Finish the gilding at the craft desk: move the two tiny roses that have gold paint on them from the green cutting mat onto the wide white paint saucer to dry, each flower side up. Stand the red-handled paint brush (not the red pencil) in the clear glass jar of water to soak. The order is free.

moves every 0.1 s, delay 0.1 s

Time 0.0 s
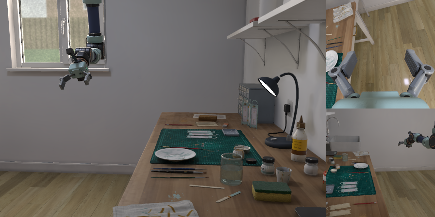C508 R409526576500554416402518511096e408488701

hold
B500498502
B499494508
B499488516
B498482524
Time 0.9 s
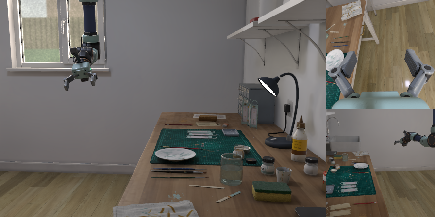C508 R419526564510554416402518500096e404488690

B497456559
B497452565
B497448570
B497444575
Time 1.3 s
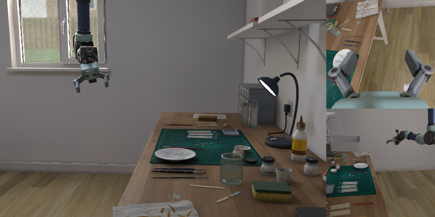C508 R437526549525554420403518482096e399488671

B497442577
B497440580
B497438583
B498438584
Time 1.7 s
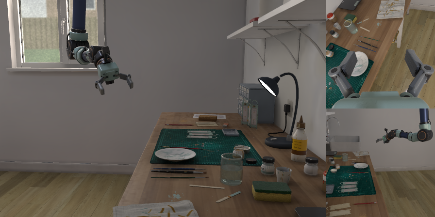C508 R464526533543554428410518460096e398488644

B498439583
B497438583
B497439581
B497441579
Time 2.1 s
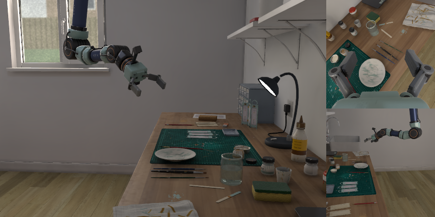C508 R495526525560554441423518439096e404488615

B497443577
B497446573
B497447570
B497451565
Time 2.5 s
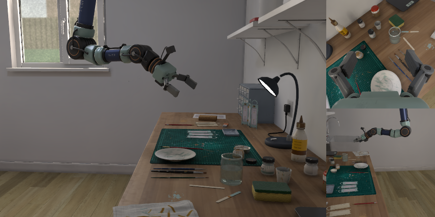C508 R525526524572554456439518423096e416488591

B497457558
B498462552
B498467545
B497472538
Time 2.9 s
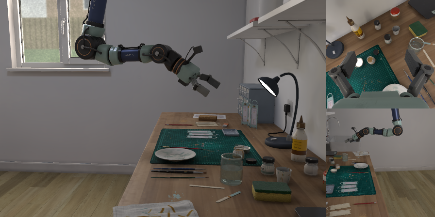C508 R547526528578554469453518413096e429488575

B497477530
B498482523
B499489516
B500495507
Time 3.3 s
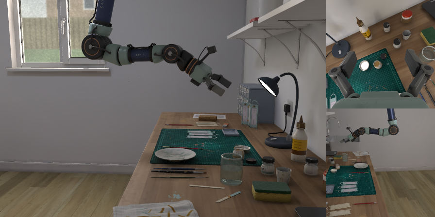C508 R558526531581554476461518410096e437488567

hold
hold
hold
hold
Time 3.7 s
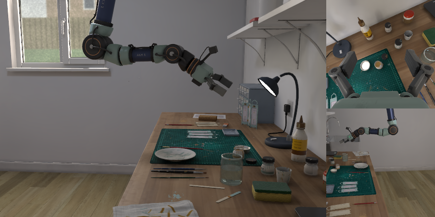C508 R558526532581554476461518410096e438488566

R499499504503501500460
R497499509506503501460
R495500515511506502460
R493501521515508502460
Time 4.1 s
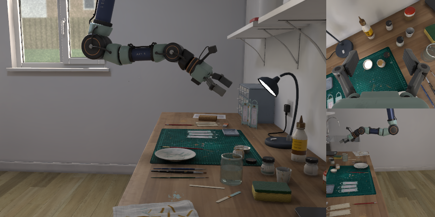C508 R557526534580556477458523412084e437487566

R492502523516509502460
R492505524516509503460
R493507523516510503473
R493509522516510503500
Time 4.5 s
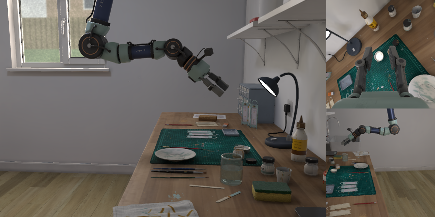C508 R554527544575563480446541426028e435487562

R492510522516510503500
R492511522516511503500
R493513522516511504500
R494513521515511504500
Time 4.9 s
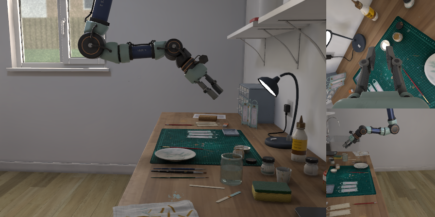C508 R551531553569570484434553447023e434487558

R493514520515512504500
R493515519515511504500
R494516519515512505500
R494516518514512505500
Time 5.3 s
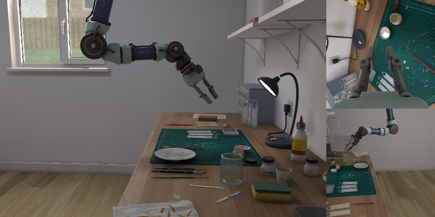C508 R548538562563577489424558472023e436487555

R494516518514513505500
R493517517514513505500
R494518517513513505500
R494519517513513505500
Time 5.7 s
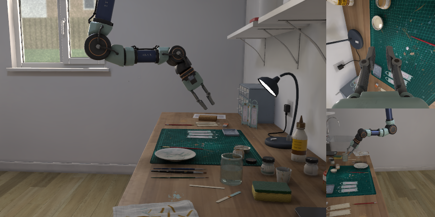C508 R546545570556583494417556500023e439488554

R495519517513513506500
R494519516512513506500
R495519515511514506500
R495519514512514506500
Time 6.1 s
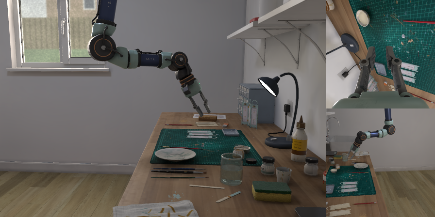C508 R543553577548588499416547526023e443489553

R495519514512514506500
R495520513511514507500
R495521513510515507500
R495521512510514507500
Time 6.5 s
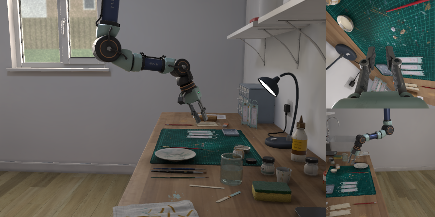C508 R541562583540592504420532551023e448490554

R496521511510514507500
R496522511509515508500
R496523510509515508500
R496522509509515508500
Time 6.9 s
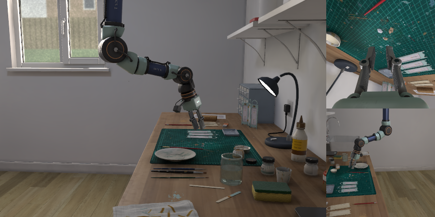C508 R539572588532594509432516571023e453491556

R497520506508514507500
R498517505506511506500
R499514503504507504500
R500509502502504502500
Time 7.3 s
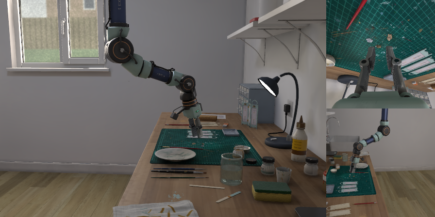C508 R538580590525596514446502584023e459491558

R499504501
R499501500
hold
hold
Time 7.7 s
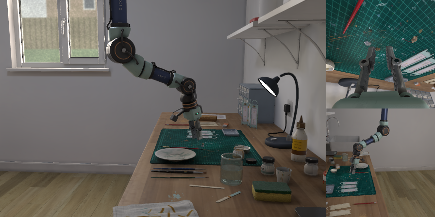C508 R538582590524596515448500585023e460491559

R497499506
R493498513500501501500
R486498524500502501500
R483499531500503500500
